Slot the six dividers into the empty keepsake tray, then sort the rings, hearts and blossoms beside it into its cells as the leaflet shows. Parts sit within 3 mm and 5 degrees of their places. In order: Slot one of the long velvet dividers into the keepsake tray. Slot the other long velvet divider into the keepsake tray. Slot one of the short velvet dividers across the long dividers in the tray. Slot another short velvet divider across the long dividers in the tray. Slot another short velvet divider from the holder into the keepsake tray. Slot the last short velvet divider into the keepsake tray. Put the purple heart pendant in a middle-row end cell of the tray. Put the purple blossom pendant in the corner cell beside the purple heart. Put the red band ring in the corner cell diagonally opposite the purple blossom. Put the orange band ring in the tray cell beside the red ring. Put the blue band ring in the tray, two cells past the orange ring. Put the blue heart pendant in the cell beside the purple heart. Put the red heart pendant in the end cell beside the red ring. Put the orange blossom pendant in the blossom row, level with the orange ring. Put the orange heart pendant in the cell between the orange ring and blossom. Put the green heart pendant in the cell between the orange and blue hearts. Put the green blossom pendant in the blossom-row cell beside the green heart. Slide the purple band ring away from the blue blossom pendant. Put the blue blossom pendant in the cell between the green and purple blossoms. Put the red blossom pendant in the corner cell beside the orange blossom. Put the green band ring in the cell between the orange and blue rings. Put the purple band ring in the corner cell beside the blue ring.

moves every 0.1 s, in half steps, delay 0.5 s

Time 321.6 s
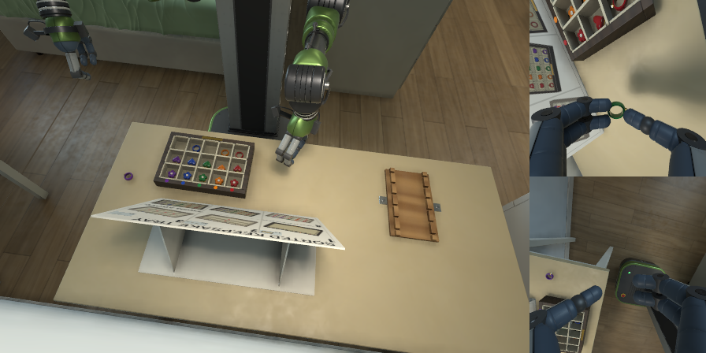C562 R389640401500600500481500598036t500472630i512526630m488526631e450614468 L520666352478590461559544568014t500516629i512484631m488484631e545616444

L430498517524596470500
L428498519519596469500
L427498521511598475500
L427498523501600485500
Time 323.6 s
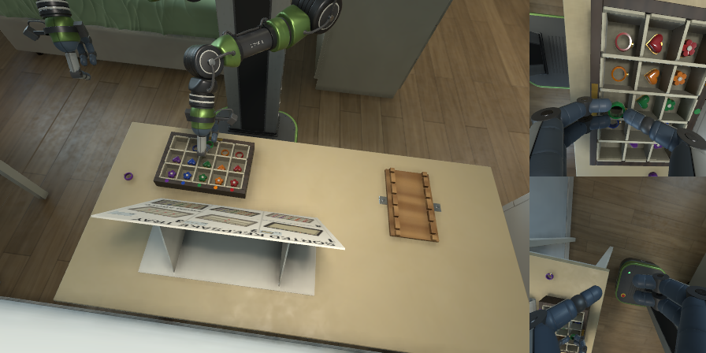C562 R389640401500600500481500598036t500472630i512526630m488526631e450614468 L466673367500600495487495401014t500516629i512484631m488484631e537615439

L500514500
hold
hold
hold
L503500503
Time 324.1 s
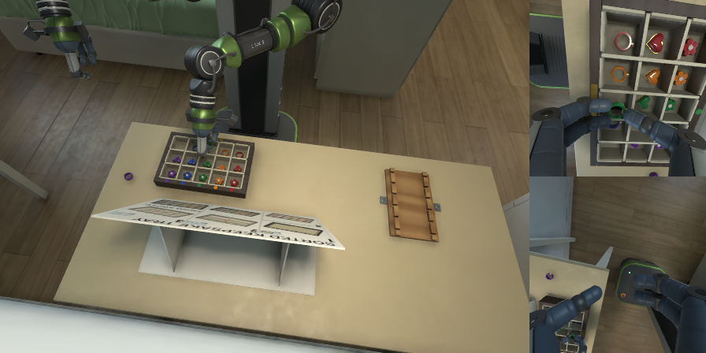C562 R389640401500600500481500598036t500472630i512526630m488526631e450614468 L466673367499600496487496401014t500516629i512484631m488484631e538615439

hold
Lt500496499i500505498m500502500
Lt500499499i500502499m500501500
Lt500501500i500499500m500499500
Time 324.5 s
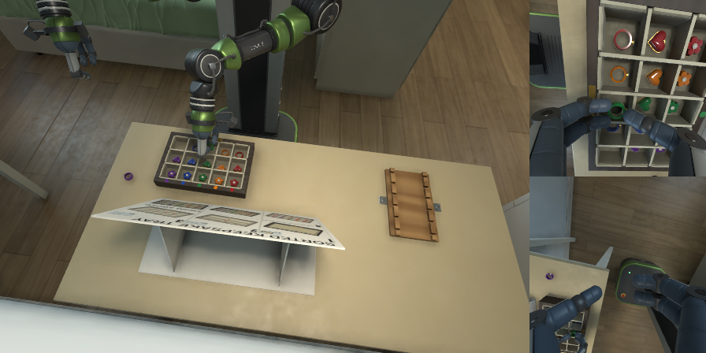C562 R389640401500600500481500598036t500472630i512526630m488526631e450614468 L466675367499600496487496401014t500516629i512484631m488484631e537615439

Lt500502500i500497500m500497500
Lt500504500i500496500m500496500
Lt500510500i500490500m500490500
Li500492500
Lt500507500
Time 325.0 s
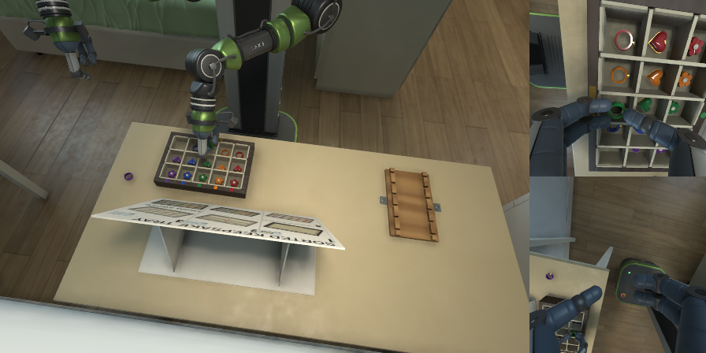C562 R389640401500600500481500598036t500472630i512526630m488526631e450614468 L466675367499600496487496401015t500516629i512484631m488485631e537615439

hold
hold
R502500501500498500500 L500494502
R505502495500486500500 L500476502
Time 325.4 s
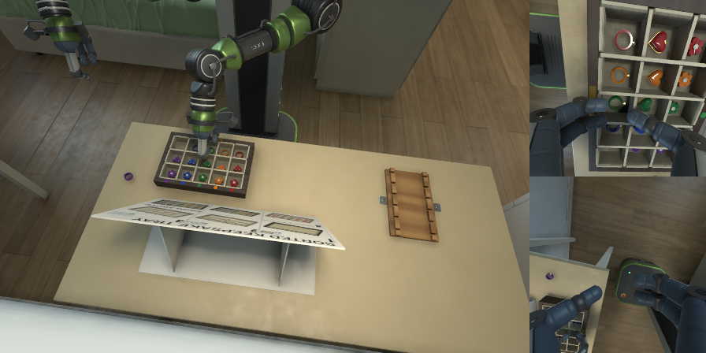C562 R389640401500600500481500598036t500472630i512526630m488526631e450614468 L466675367499600496487496401023t500520629i512480631m488480631e537615439

R507506486500468500500 L502452501500496500500
R512510474500444500500 L511420502500476500500
R516516465500424502500 L524402505500454500500
R521518458498410511500 L536408506500426500500
R522520456497402521500 L549428507502408501500
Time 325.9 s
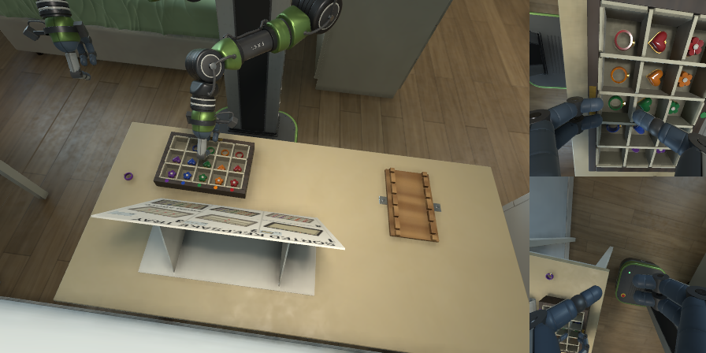C562 R389640401500600500480500598036t500472630i512526630m488526631e450614468 L466675367499600496487496401036t500527629i512474631m488474631e537615439

R525520457491400531500 L553452508507398511500
R525520459485400534500 L556468509510398524500
R525520459479402534500 L558478509508400535500
R523520460475402533500 L558482509503402540500
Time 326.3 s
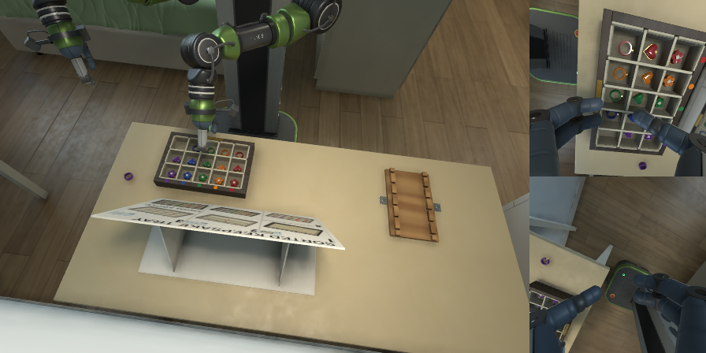C562 R391642397499600500453499588036t500472630i512526630m488526631e445615465 L468663367500600496499496400036t500527629i512474631m488474631e537615439

R521520460477404534500 L556484509497402540500
R521522460482406537500 L554486512491402539500
R521522458489408542500 L553486514484402537500
R521522458494408543500 L553486514480404536500
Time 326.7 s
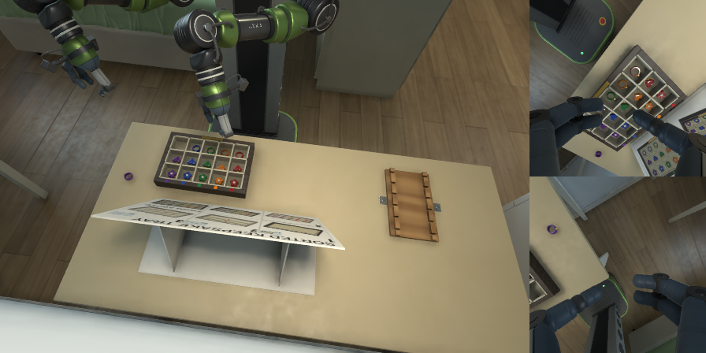C562 R394646389484598492412490546036t500472630i512526630m488526631e441615464 L476653368495600498554501416036t500527629i512474631m488474631e536615437

R520520456499410541500 L552484512484408539500
R520520456503412540500 L550486511492412543500
R520520456507412539500 L550486511500416545500
R520520456511412538500 L548486511505418546500
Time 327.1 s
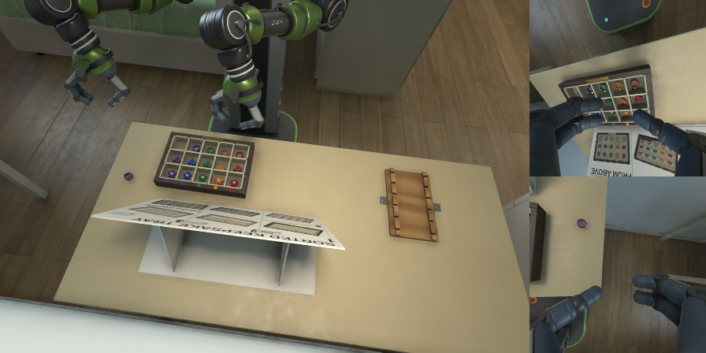C562 R397650381476591467404472491036t500472630i512526630m488526631e442615466 L485650370473595487590520461036t500527629i512474631m488474631e543616443

R520520456515414538500 L547484509509418545500
R518520455519414537500 L547484509513420544500
R518520455524414533500 L547484509514420542500
R518518455528412532500 L548484511515420539500
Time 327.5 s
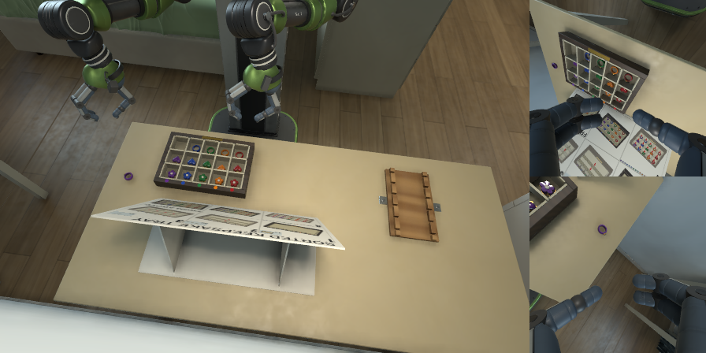C562 R401654372476584452433450445036t500472630i512526630m488526631e439615465 L494647371466585461590541512036t500527629i512474631m488474631e552615453

R518518455533410525500 L547484509519420539500
R518522453535408518500 L547484509521420538500
R517530451540406511500 L547484509523418536500
R518540453541406509500 L547484509523418536500
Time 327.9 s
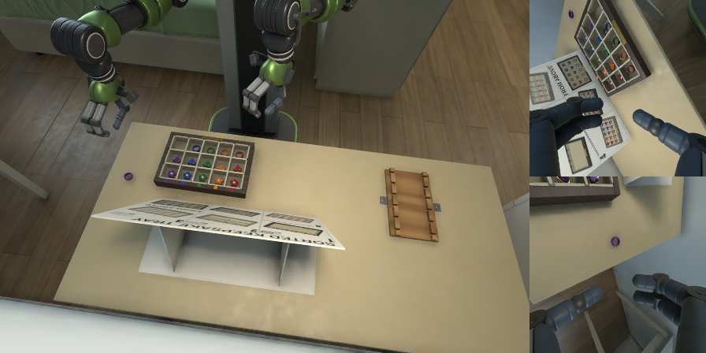C562 R404658364484584448484446417036t500472630i512526630m488526631e436616459 L503645372467578447558561554036t500527629i512474631m488474631e556613462

R517560459541416509500 L547482507524418533500
R513576468538434512500 L547482507526416533500
R509566479536460512500 L549482507530414530500
R506542490530482513500 L551484508532412530500
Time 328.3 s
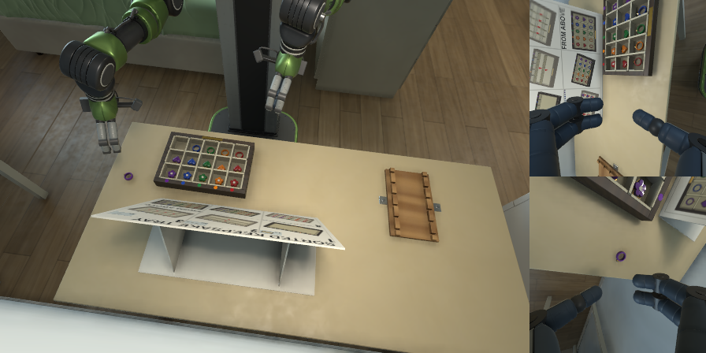C562 R408662356496591459540464416036t500472630i512526630m488526631e433615447 L511642373476577441509562578036t500527629i512474631m488474631e555612469

R503516497521494509500 L557484507533410527500
L562486508535410527500
R500500502 L567486507535408525500
L574490507536406522500
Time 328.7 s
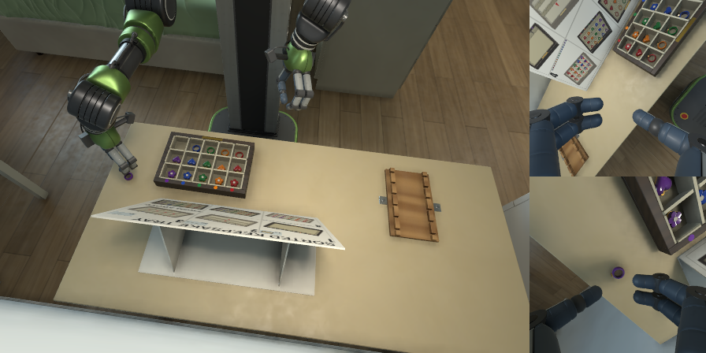C562 R411672348506599485580486441036t500472630i512526630m488526631e432612432 L520639375489583445456546577036t500527629i512474631m488474631e551611472

L582492507538404520500
L590494507537404518500
L598494508535402516500
R500498502500500502500 L605496508532400515500
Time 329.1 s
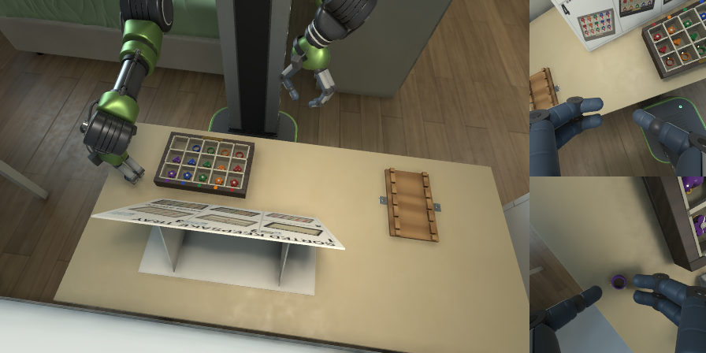C562 R411678347500600500585500448036t500472630i512526630m488526631e433609423 L530637376500592460415521548036t500527629i512474631m488474631e545612471

L609498511521398511500
L612500513510396506500
L606506514502402500500
L593514513499412496500
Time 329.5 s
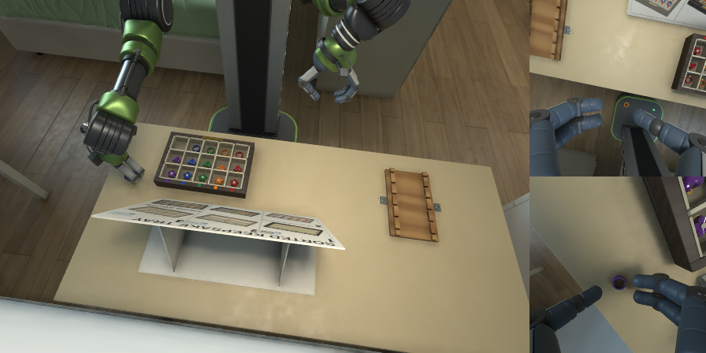C562 R411678347500600500585500447036t500472630i512526630m488526631e433609423 L544635377504599484400503494036t500527629i512474631m488474631e540613464

L568526511499436496500
L543534506499460496500
L522528505501480496500
hold
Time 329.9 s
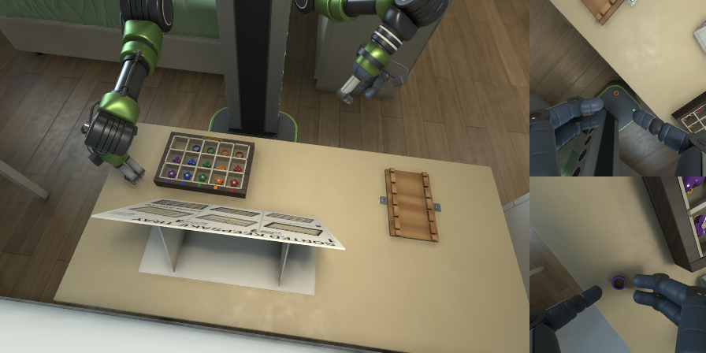C562 R411678347500600500585500447036t500472630i512526630m488526631e433609423 L563635379499600500423499437036t500527629i512474631m488474631e537614458

L502502501500498498500
hold
hold
R498506499500492498500
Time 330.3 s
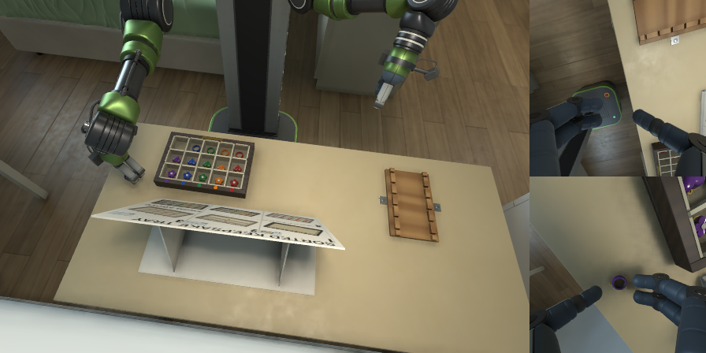C562 R411678347500600500585500447036t500472630i512526630m488526631e433609423 L577639380499600500457499410036t500527629i512474631m488474631e534614458

R495514497500486498500
R495520497500486500500
R498520499498490500500
R500514500
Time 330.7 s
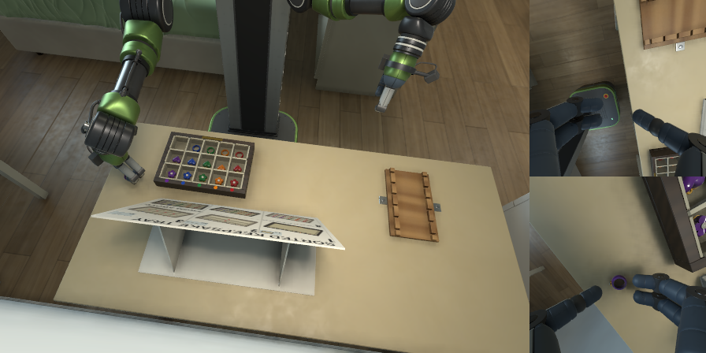C562 R411678347500600500585501447036t500472630i512526630m488526631e433609423 L578641380500600500460500408036t500527629i512474631m488474631e533614459

hold
hold
hold
R499500502t500504500i500496500m500496500
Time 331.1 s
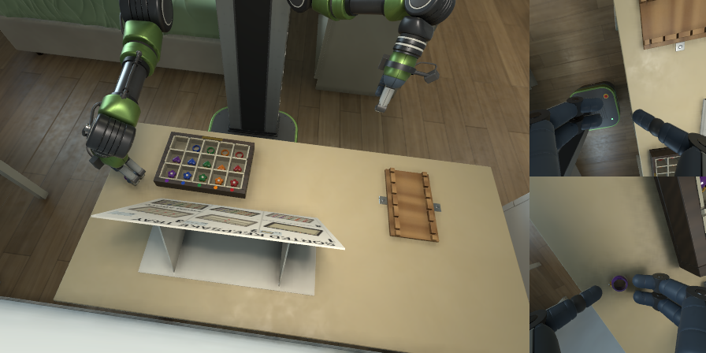C562 R410681346500600500588500453036t500472630i512526630m488526631e433609423 L578641380500600500460500408036t500527629i512474631m488474631e533614459

R499502502502500500500t500505500i500495500m500495500
Rt500505500m500495500
Rt500505500i500495500m500495500
R500500502t500505500i500495500m500495500
Rt500505500i500495500m500495500
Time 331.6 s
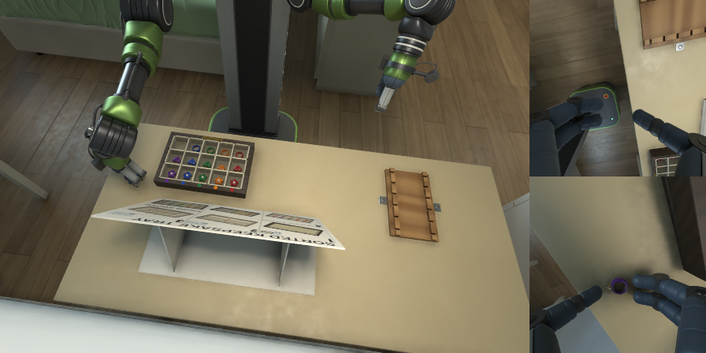C562 R411682346500600500589500455036t500472630i512526630m488526631e433609423 L578641380500600500460500408036t500527629i512474631m488474631e533614459

Rt500505500i500495500m500495500
Rt500505500i500495500m500495500
Rt500505500i500498500m500495500
Rt500501499m500499499
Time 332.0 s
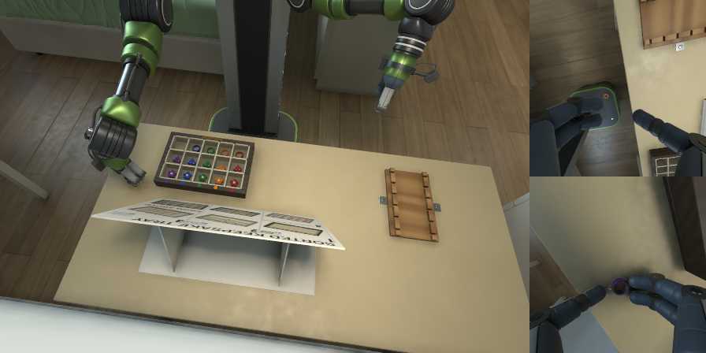C562 R410682346500600500589500455026t500478630i512521630m488521631e433609422 L578641380500600500460500408036t500527629i512474631m488474631e533614459

Rt500502498i500498498m500498498
hold
Rt500504498i500497498m500497498
Ri500497499
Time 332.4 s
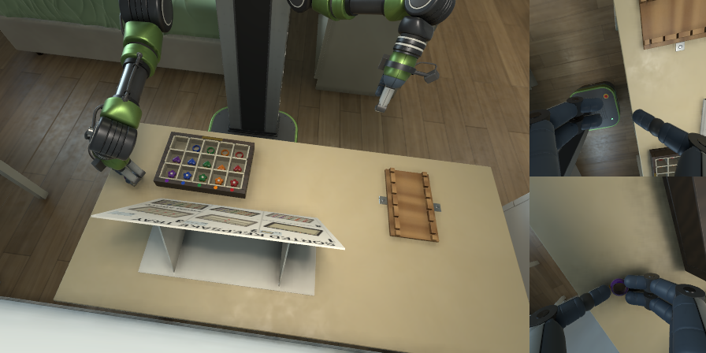C562 R410683346500600500589500455015t500483630i512516631m488516631e433609422 L578641380500600500460500408036t500527629i512474631m488474631e533614459

hold
hold
R500492502
R500486502500496500500i500496499m500496499
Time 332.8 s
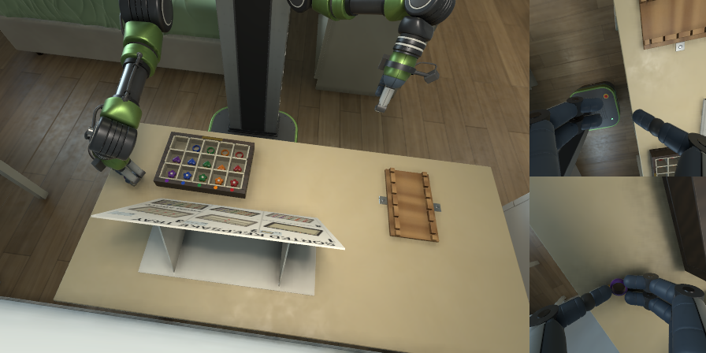C562 R410682346500600500589500455014t500484629i512516630m488515631e433609422 L578641380500600500460500408036t500527629i512474631m488474631e533614459

R508476506500482500500
R515472511500464500500
R525472519500442502500i500496498m500496498
R531474526500422502500
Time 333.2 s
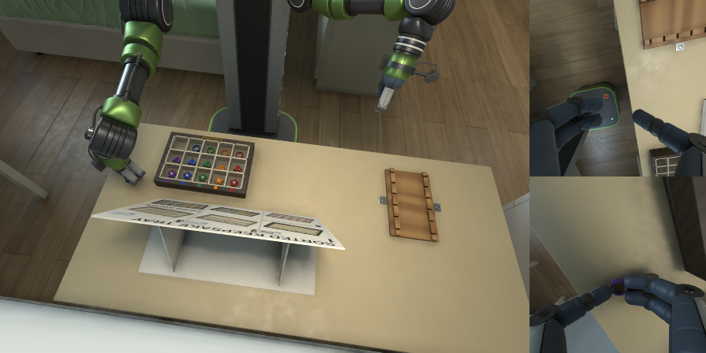C562 R410682346500600500589500455014t500484629i512516631m488515631e433609422 L578641380500600500460500408036t500527629i512474631m488474631e533614459

R537478528499408502500
R540480530499400502500
R540482532499398502500
R540482532499396502500
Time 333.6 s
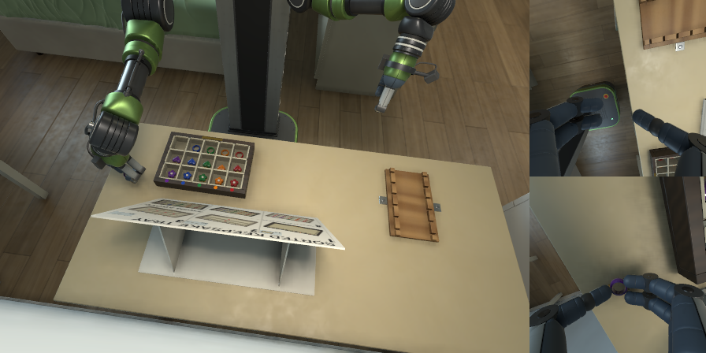C562 R412679347500600501593500463014t500484629i512516631m488515631e433610425 L578641380500600500460500408036t500527629i512474631m488474631e533614459

R543484533498396500500
R545484535498396500500
R552484539496396501500
R560486545496398501500
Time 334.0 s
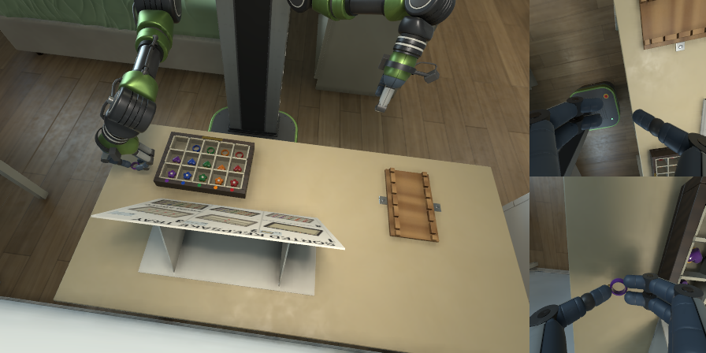C562 R418675351499600500599501515014t500484629i512515631m488515631e435614440 L578641380500600500460500408036t500527629i512474631m488474631e533614459

R574490554496414499500
R582496561498436499500
R570508551500462498500
R548518538500480498500
